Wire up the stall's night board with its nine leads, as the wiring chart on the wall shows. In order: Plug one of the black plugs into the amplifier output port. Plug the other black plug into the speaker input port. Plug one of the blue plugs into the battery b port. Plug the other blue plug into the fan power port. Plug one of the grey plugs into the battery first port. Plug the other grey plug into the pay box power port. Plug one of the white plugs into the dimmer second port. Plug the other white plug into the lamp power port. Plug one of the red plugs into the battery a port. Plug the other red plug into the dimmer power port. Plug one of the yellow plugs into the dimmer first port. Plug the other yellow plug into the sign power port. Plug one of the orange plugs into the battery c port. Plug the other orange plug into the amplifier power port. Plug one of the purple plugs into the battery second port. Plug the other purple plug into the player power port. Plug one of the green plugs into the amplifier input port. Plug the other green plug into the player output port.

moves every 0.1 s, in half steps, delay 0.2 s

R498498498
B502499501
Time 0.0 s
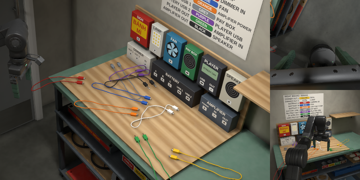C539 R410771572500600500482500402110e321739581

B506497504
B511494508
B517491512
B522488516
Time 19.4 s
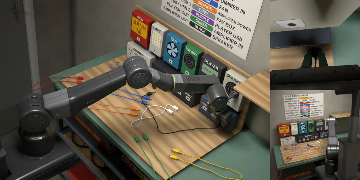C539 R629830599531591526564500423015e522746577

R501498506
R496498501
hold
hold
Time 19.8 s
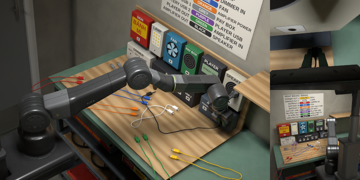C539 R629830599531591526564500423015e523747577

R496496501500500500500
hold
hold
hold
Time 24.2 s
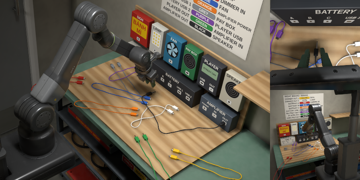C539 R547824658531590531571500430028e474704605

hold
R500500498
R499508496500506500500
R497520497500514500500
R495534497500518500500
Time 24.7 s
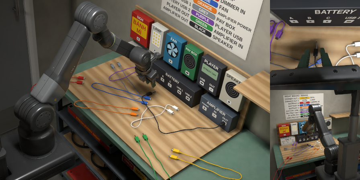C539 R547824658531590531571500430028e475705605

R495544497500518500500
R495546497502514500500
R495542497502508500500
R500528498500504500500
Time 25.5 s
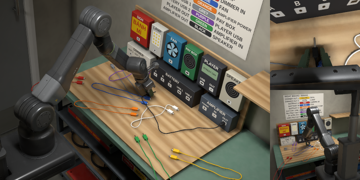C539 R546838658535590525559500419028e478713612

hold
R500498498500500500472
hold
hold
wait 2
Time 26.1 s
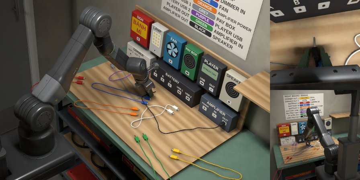C539 R546839657535590525559500419028e478713612

hold
R500496498
R505480493
R513462485
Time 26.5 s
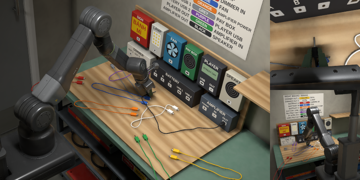C539 R546839657535590525559500419015e478713612

R533444466
R552434447
R565434432500498500500
R569442425
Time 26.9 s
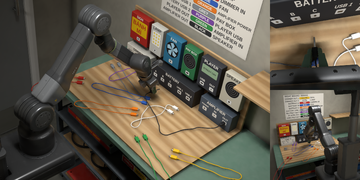C539 R552829652535590526559500419015e478708607

R572454420500498498500
R574458420500498498500
R576462417500498500500
R576466417500498500500
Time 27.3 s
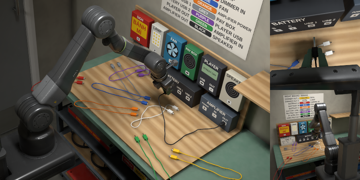C539 R568818636535590526560500420015e482703595

R576470417500498500500
R578470419500498498500
R580470420500498498500
R581470422500498500500
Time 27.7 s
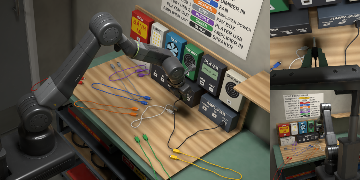C539 R585810617534590527562500421015e490704584

R586474427500498500500
R590476436500498498500
R584482456500498498500
R575488477
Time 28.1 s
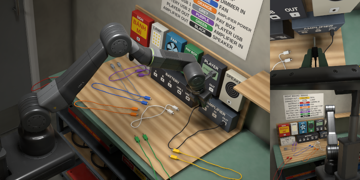C539 R604805600534590528563500423015e499710575

R554496496
R532500507
R514498507
hold
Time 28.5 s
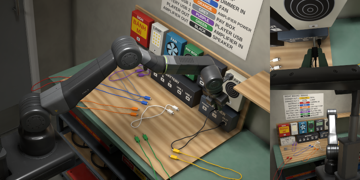C539 R619803596534590528564500423015e510721573

hold
R496496501500498500500
hold
R498498500
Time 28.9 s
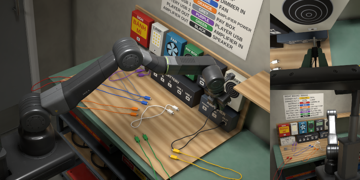C539 R621803597534590528564500423015e511723573

hold
R506498507
R513498513502500498500
R514500515
R511498514
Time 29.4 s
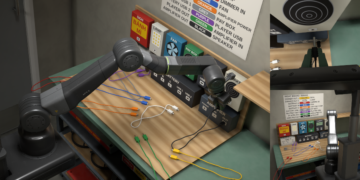C539 R621803597534590528564500423015e512724574

R511496514
R514498515
R516498515
R520500518
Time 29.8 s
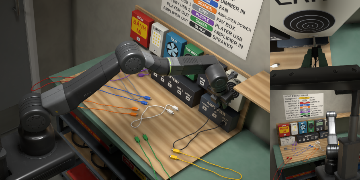C539 R625803601534589529564500423015e514729575

R518500516
R523500519
R528500524
R525498521
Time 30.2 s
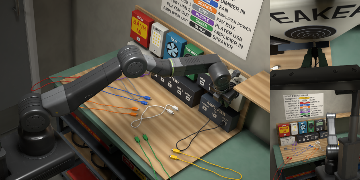C539 R627803603532590528565501424015e517734577

R515496513
hold
R498496500
R493496495
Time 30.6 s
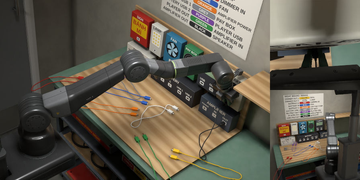C539 R631804606533590528564500424015e519740579

hold
R493496495
hold
hold
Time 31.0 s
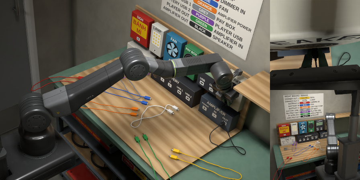C539 R631804606535589529564500423015e518738578

hold
hold
R500494500
R505494505
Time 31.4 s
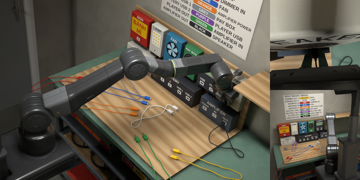C539 R631804606535589529564500423015e518737578

R508496506
R510496508
hold
hold
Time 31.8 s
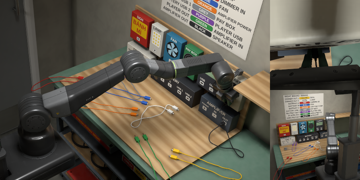C539 R631803606533590528565501424015e519741579

R505496503
R500496500
hold
R500496500
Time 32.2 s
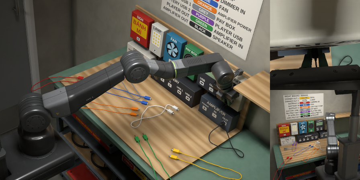C539 R631803606533590528564500424015e520741579

hold
hold
R498498500500500500500
hold
hold
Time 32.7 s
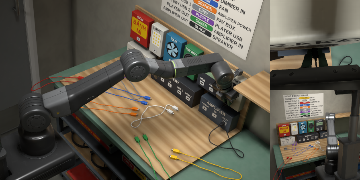C539 R631804606534590528564500424015e519739579

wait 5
R496498501500500500513
hold
hold
hold
hold
R498496498
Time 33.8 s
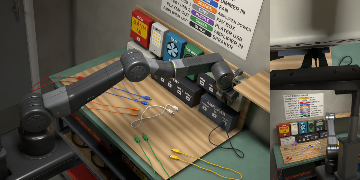C539 R631804606533590528564500423023e519740579

R495494497
R484482491502502498500
R466470485501504496500
R432466481500510498500
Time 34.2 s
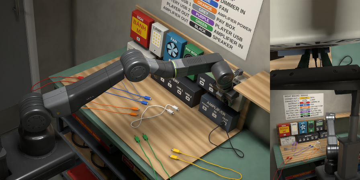C539 R631803606533590528564500424028e519739578

R400474484500516500500
R385492498500522502500
R384512514498528502500
R391528537497532503500
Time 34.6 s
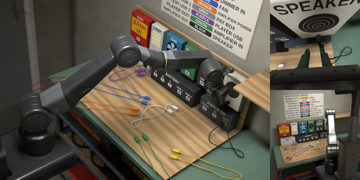C539 R617798602537589527558500419028e507718576

R400534556498534502500
R413540567498536502500
R421542575498536502500
R419542578500536502500
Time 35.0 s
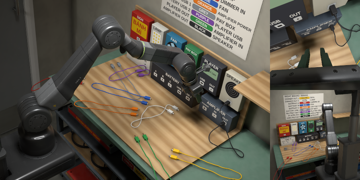C539 R594803610541590517538500407028e491704581

R416538574500538502500
R412534571500538502500
R409536570500538502500
R408534566500538502500
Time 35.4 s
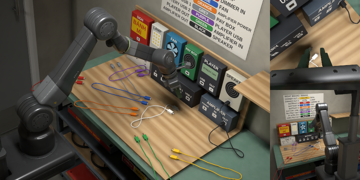C539 R576812626543590504511500401028e483703594

R409532560500536502500
R415528550502532502500
R429524541502526502500
R449516528500518502500
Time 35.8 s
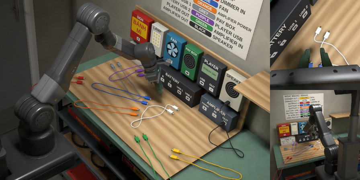C539 R556820641541591492482499402028e475706606

R469510515500510502500
R485502505
hold
hold
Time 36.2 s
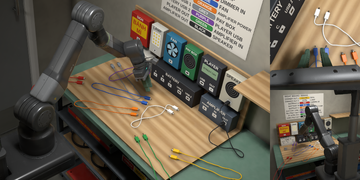C539 R544824648539591487468500405028e471707612

R500500498
R500510498
R500522498
R502536498
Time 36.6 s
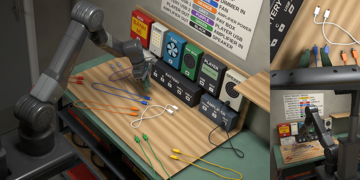C539 R543824649539591487468500405028e470707612

R502546498
R500546498
R499540496
R500528498
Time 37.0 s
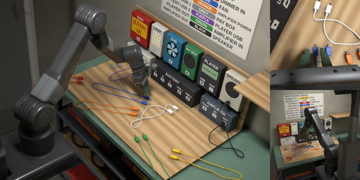C539 R544833649539591487468500405028e473712615

R500516498
R498506498
hold
hold
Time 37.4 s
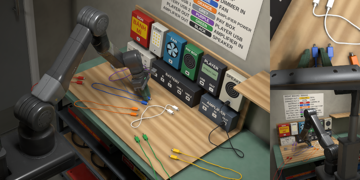C539 R544839648539591487468500405028e475716618

hold
R500498498500500500472
hold
hold
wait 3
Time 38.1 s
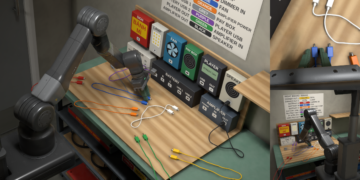C539 R544839648539591487468500405015e475716618

R500488500
R500468500500498500500
R499448506500482500500
R502432518500456500500
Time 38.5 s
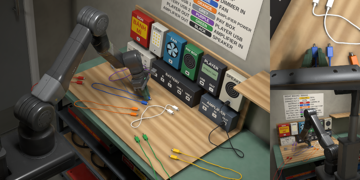C539 R544838649539591487468500405015e475715618

R504438528500438500500
R503464532500428500500
R506488537502426500500
R514502542502426500500
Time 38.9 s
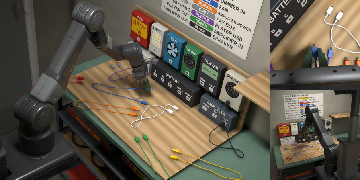C539 R544825653541591498497500400015e471707611

R521510547500432500500
R534520552500446500500
R539524546500464500500
R530520532500482500500
